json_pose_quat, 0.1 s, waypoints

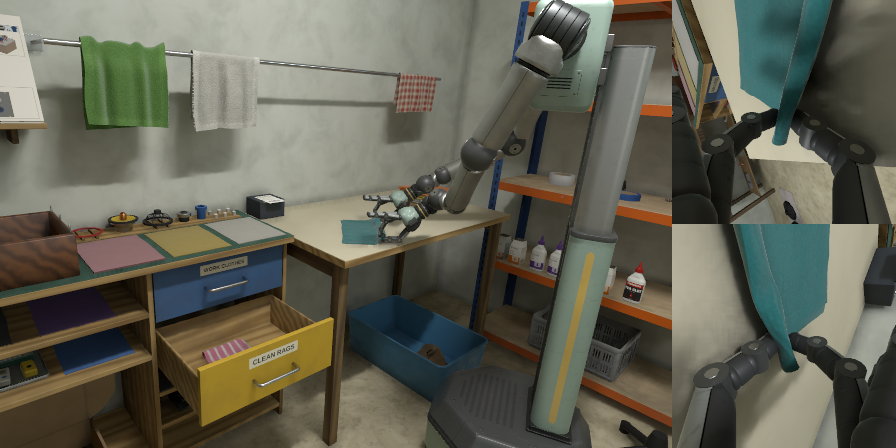R 625 -200 791, 71 33 -62, 57 24 78, 4, tips 0 -12 145, 23 96 135, 0 9 146, -23 93 137. L 520 27 789, 71 32 -62, -57 -25 -78, 4, tips 0 12 144, 23 -91 138, 0 -9 146, -23 -98 133. Base. Camera 69 1498 1286, 38 -88 -29, -91 -41 6
{"right": {"position": [0.625, -0.200, 0.791], "rotation": [0.233, 0.494, 0.752, 0.369], "gripper": 0.004, "thumb": [0.000, -0.012, 0.145], "index": [0.023, 0.096, 0.135], "middle": [0.000, 0.009, 0.146], "ring": [-0.023, 0.093, 0.137]}, "left": {"position": [0.520, 0.027, 0.789], "rotation": [0.366, -0.756, 0.489, -0.234], "gripper": 0.004, "thumb": [0.000, 0.012, 0.144], "index": [0.023, -0.091, 0.138], "middle": [0.000, -0.009, 0.146], "ring": [-0.023, -0.098, 0.133]}, "base": [0.000, 0.000, 0.000]}

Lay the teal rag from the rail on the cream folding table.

{"right": {"position": [0.624, -0.200, 0.792], "gripper": 0.011, "thumb": [0.000, -0.014, 0.145], "index": [0.023, 0.100, 0.131], "middle": [0.000, 0.012, 0.147], "ring": [-0.023, 0.103, 0.129]}, "left": {"position": [0.522, 0.027, 0.791], "gripper": 0.012, "thumb": [0.000, 0.014, 0.145], "index": [0.023, -0.097, 0.133], "middle": [0.000, -0.013, 0.147], "ring": [-0.023, -0.102, 0.129]}}
